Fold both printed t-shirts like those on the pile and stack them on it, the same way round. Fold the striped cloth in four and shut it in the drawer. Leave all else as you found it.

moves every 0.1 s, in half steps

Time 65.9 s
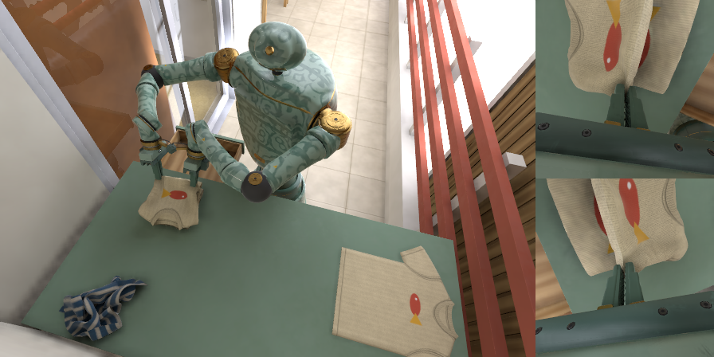C555 R414727405503593463481464409004e400681496 L446727398482593467518536591004e505673363

R508532533491500501500 L507532532491502501500
R508532531491500501500 L507532532492500503500e483520525
R506532527492500503500 L507532529494500502500e486522526
R504528521494500502500 L507526522494500502500
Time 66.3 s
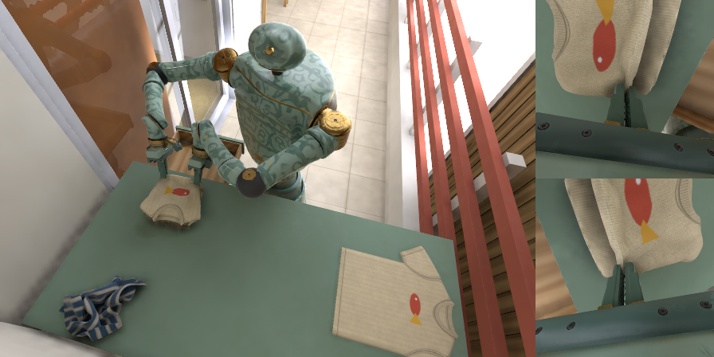C555 R415733411502591458482459411004e402684506 L448733404481591462518541589004e501677368

R504520514496500501500 L505520516496500501500
R504510507 L503510508
L501504502
hold
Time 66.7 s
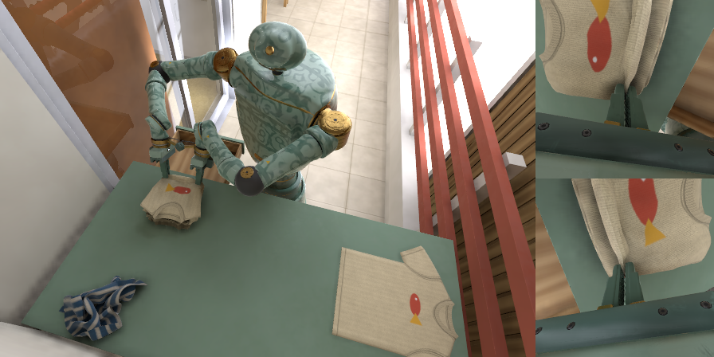C555 R416737413501589455482456412004e403685509 L448737406481589459518544588004e500678371

hold
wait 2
R501500502500500500520 L501498502500500500520
R501496502 L501496502
R498492501 L501494502
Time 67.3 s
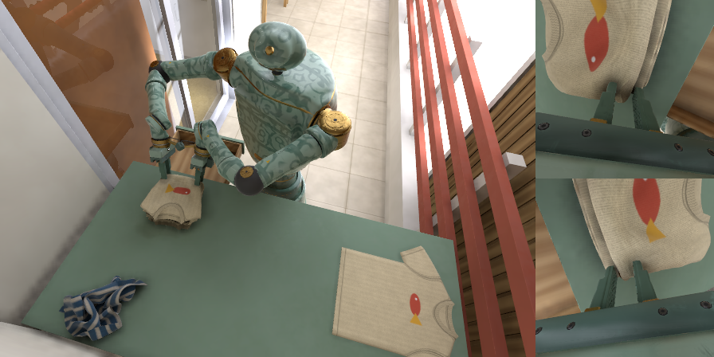C555 R416737413501589455482456412024e403685509 L448737407481589459518544588024e500678371

R498486501 L502488499
R502480503 L503480501
R502472506 L503472505
R500458507 L503458508
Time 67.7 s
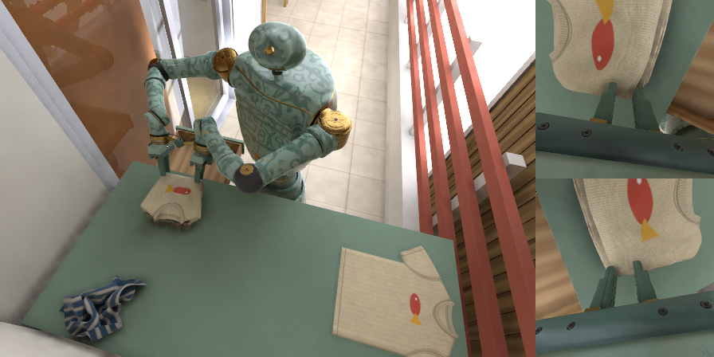C555 R416731414501589455482456412024e402683510 L449732407481589459518544588024e500674370

R500450507 L503448505
R501466504 L502464503
R503486501
hold
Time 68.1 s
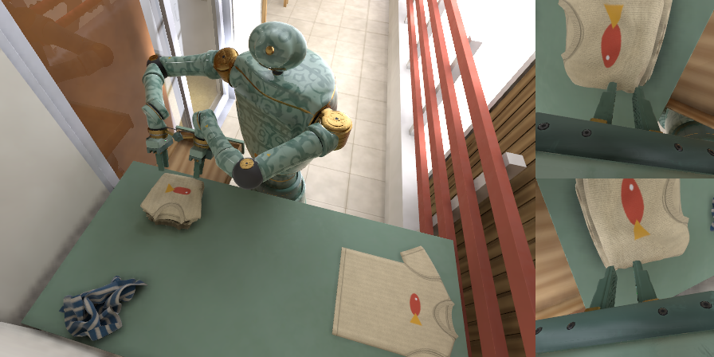C555 R416725415501589455482456412024e402680510 L449726408481589459518544588024e499668370

hold
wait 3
L503500501
hold
hold
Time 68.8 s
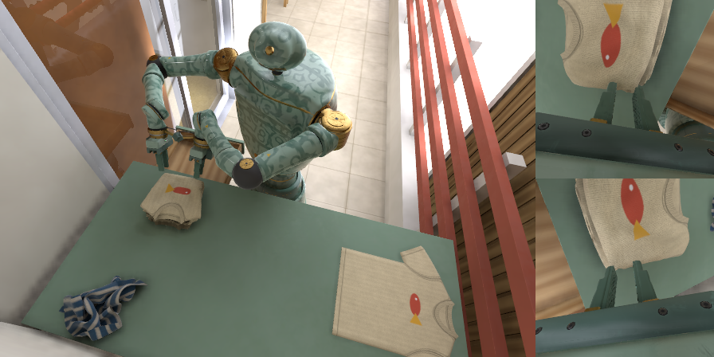C555 R416726415501589455482456412024e402680510 L449726408481589459518544588024e499668370

hold
R499486496507500500520 L501486494508500497520
R498472489517502501500 L503472486517500496500e519502471
R496462483524502501500 L505460475523500495500e528502460
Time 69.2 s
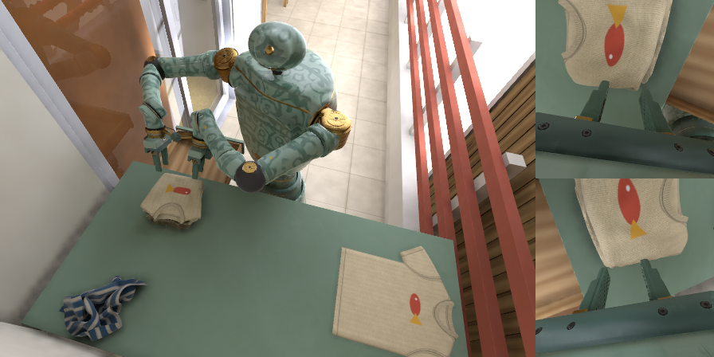C555 R415722413501593463481464409044e400678506 L449722406483593467519536591044e501668367

R495456477531502499500 L510454467528500491500
R491450472531504499500 L512452461528498488500
R488450464532504501500 L518452452527498487500
R484452458530502502500 L525452443526500485500
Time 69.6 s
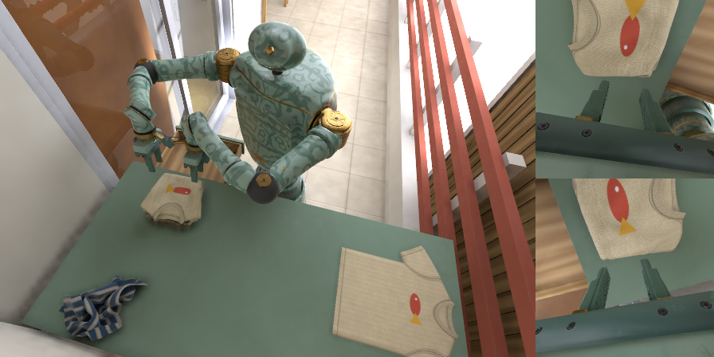C555 R413713408501598482480483404044e398670487 L452713398490598484520518596044e509666357

R482454454528500503500 L527454436524500486500
R485462462523500502500 L524464446518500488500
R490472473516500502500 L518476462513500491500e524494479
R494486487 L508486483507498496500e511500491
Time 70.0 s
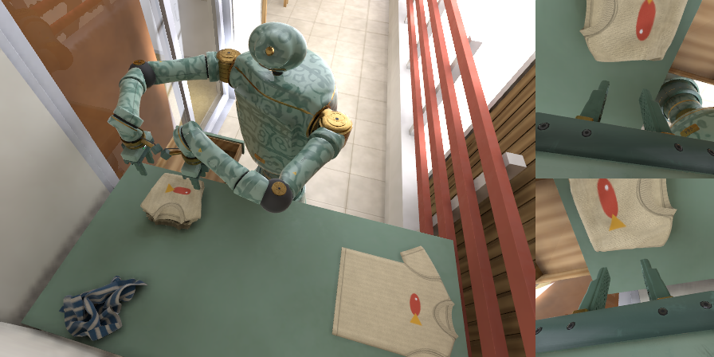C555 R410704399500600500480500402044e401660471 L457705386499600500521500598044e518663349

hold
L500498500499500498500
hold
hold
hold
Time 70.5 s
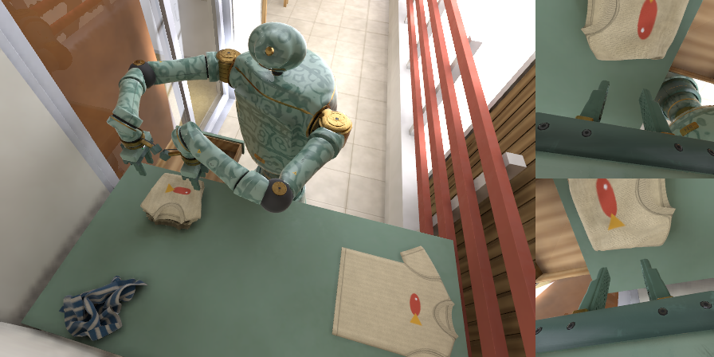C555 R410704399500600500480500402044e402660470 L457704386500600500521500598044e518663349

R501498502
R496508498500502500493 L504508499500500500493
R487522492 L512526492
R478540486500500500496 L517546482500498500500
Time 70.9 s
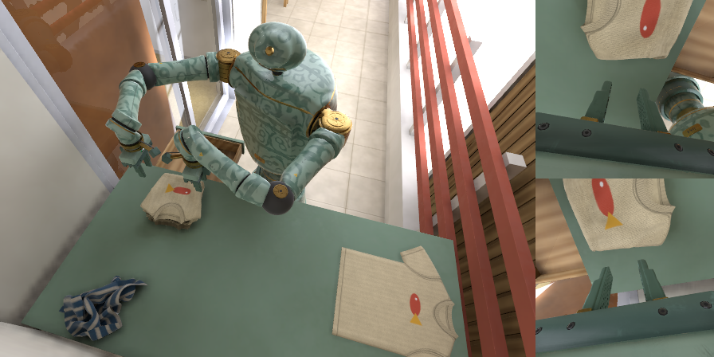C555 R408708397500600500479500402035e402662469 L458708385500600500521500598037e519665348

R471552481 L521560477
R467560479500502500500 L525566476500496500500
R466562477 L527568475e536560488
R468562478 L523570477500498500497e533562495
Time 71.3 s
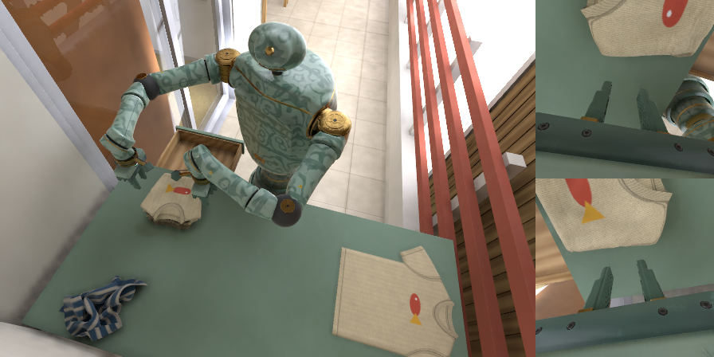C555 R401721393501600500478501402035e403670465 L463723379500600500518500598037e526676345

R473564482 L518572481500498500497e531560499
R482568488 L513574487e522558505
R493570493499502503500 L504574495e515556512
R501562497 L500566500e507548514
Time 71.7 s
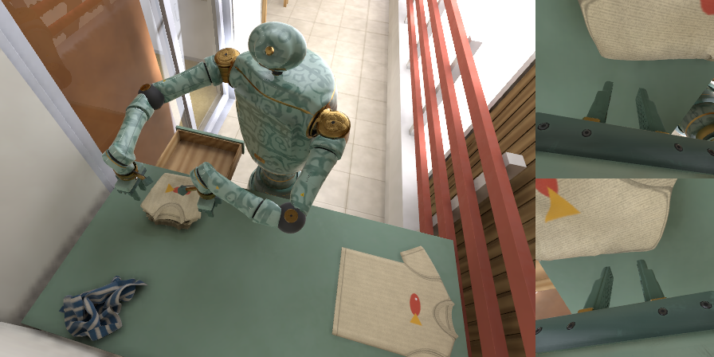C555 R398736390500600501478501403035e406678462 L465739377500600501518499598034e531689346

R504548499 L498552501e504538514
R504530499 L494532502
R506512498 L486512504
R509500499 L478500507
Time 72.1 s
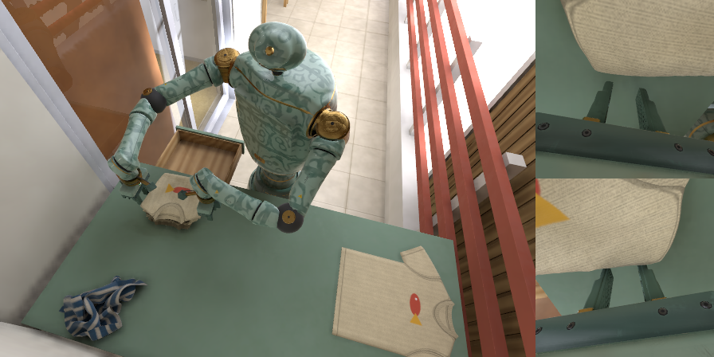C555 R399741390499600500477500403035e407682462 L463745377500600500518500598034e530695349

R512498499 L473496506
R512498499 L468496507
R511500498 L466498506
R511498498 L464496507
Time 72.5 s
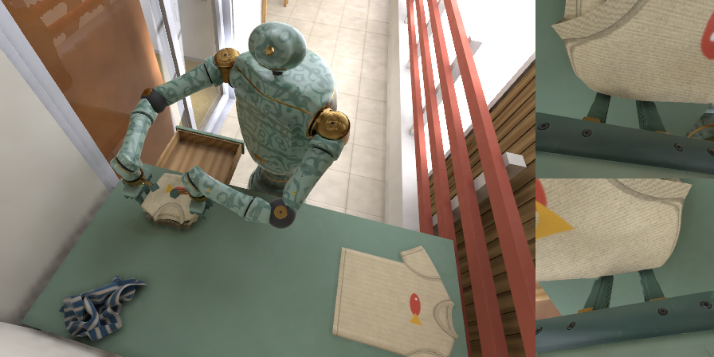C555 R401741389499600500477500403035e407682461 L456745379500600500518500598034e524694352

R512498497 L465496509
R512498497 L467494508
R511500498 L468490507
R511500498 L473486506
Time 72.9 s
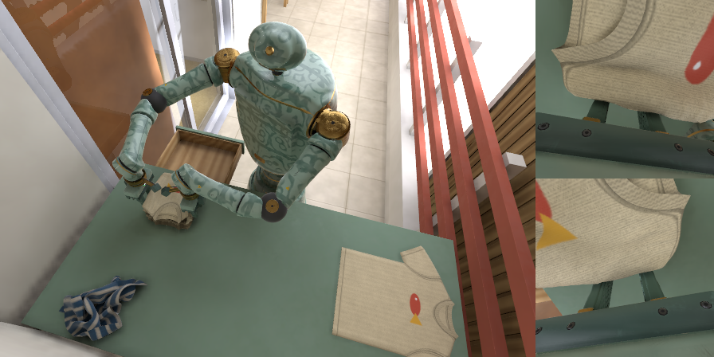C555 R402741389499600500477500403035e407682461 L450744380500600500517500598034e518692356

R513500498 L478486507
R517504496499498496500 L481490508
hold
L492500506501502502500
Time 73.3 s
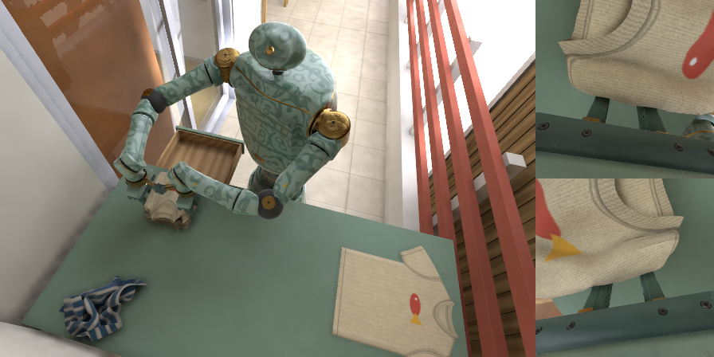C555 R404741389499600501478500403035e408682460 L446742380500600500517500599034e515691358

hold
L501498502
hold
hold
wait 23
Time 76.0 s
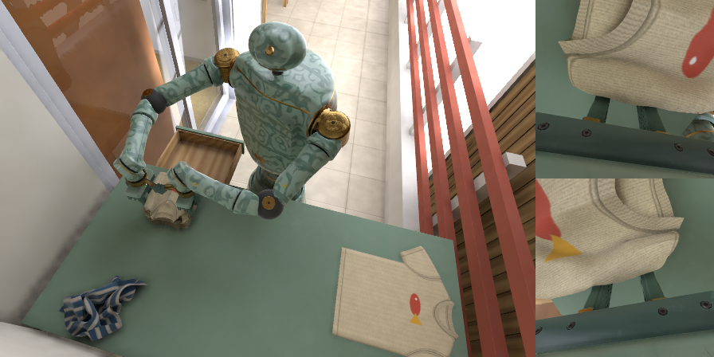C555 R404741389500600501478500402035e408682461 L446742380500600500517500598034e515691358

R488498503 L521498496
R474492508 L542490491
R469472511 L549470491
R474448512 L544448495
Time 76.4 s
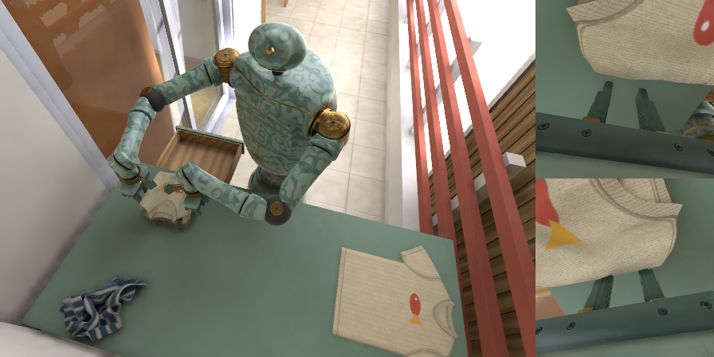C555 R399737390500600500478500402035e407681462 L454738379500600500517500598034e521690353

R483430511 L532428501e516458473
R495422511 L515418504
R508418512 L499416510
R520420516 L489418517500502500500
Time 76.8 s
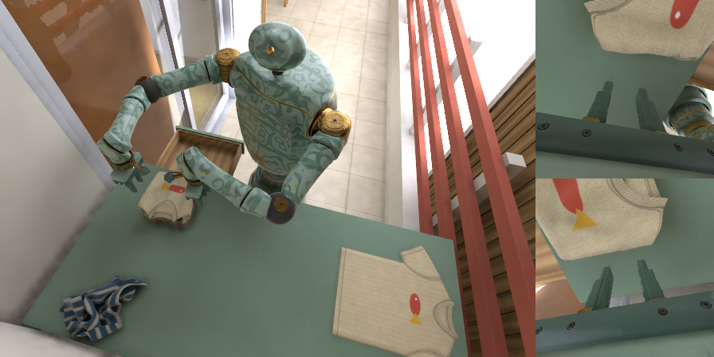C555 R398720392500600500478500403035e404672464 L457721380500600500517500598034e522679348

R531424518 L482420524
R536426522500498500500 L477424527500502500500
R539426522 L473426528500504500500e465446523
R538428521 L474428527e467450527
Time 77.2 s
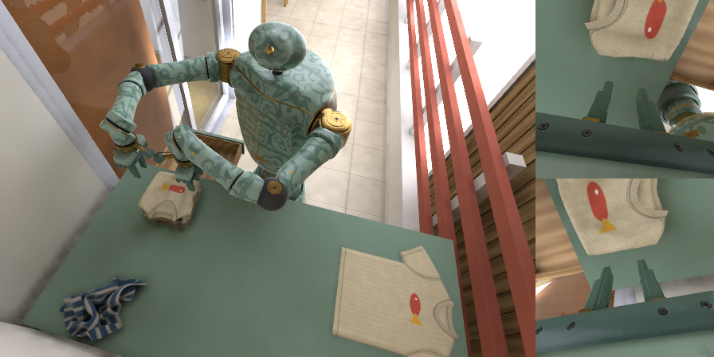C555 R406704397499600499479499402035e402662468 L451705386500600500520500598034e515665352

R533442517502498499500 L478442522500502500500
R525458512 L487458516500502500500
R513478506 L494478509
hold
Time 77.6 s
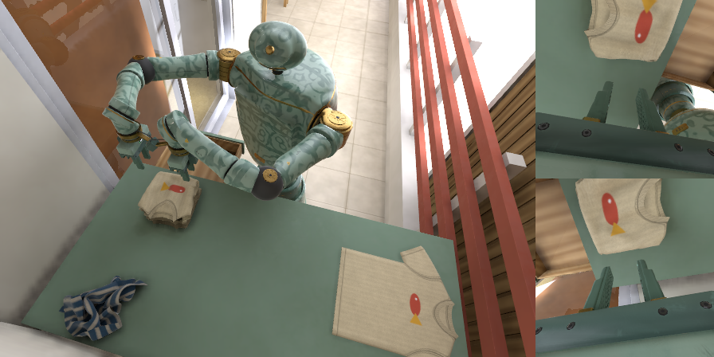C555 R410697399500600500479500402035e402655469 L449697388500600500521500598034e511658355

hold
hold
L522502490500500500540
L547504476500500500540
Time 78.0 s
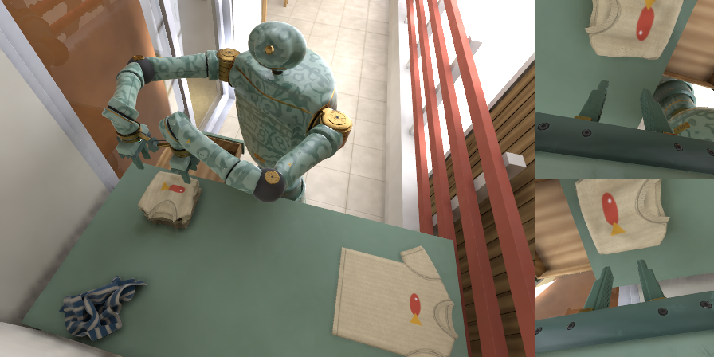C555 R410697399500600500479500402035e402655469 L450697388500600500521500598046e513658354

L568506462500500500540
L579508457500502500536e571514448
L584510454e578516448
L587510454e586512453
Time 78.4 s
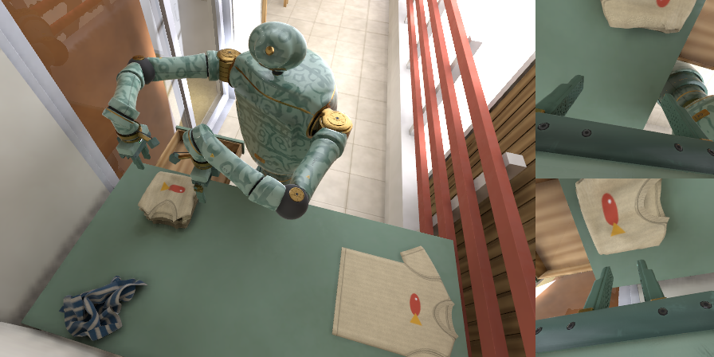C555 R410697399500600500479500402035e402655469 L468700377499600500522500598110e528660343

L589508453501502497500e586510460
L589508453
L587510454
L587510454499502498500
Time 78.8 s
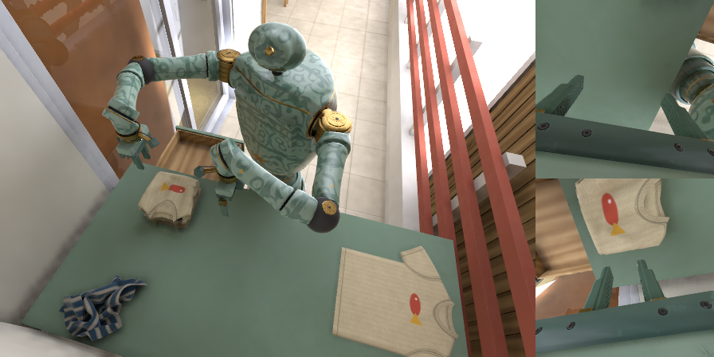C555 R410697399500600500479500402035e402655469 L487702367499600500523500597110e547663335

L587510454
L589508453e603518492
L588508451
L588510451499502498500
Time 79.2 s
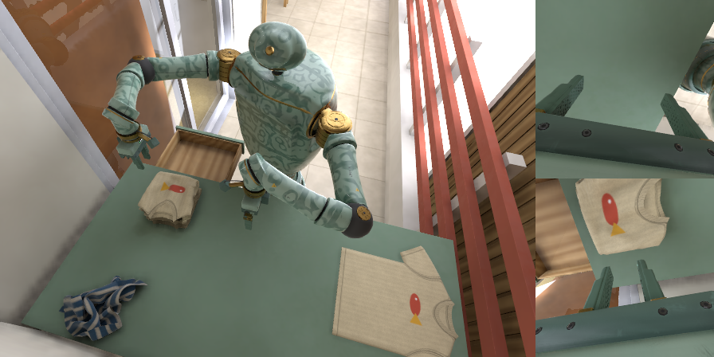C555 R410697399500600500479500402035e402655469 L506704357499600500524500597110e570666333

L587512454
L587512454
L586514453502502499500
L586516453
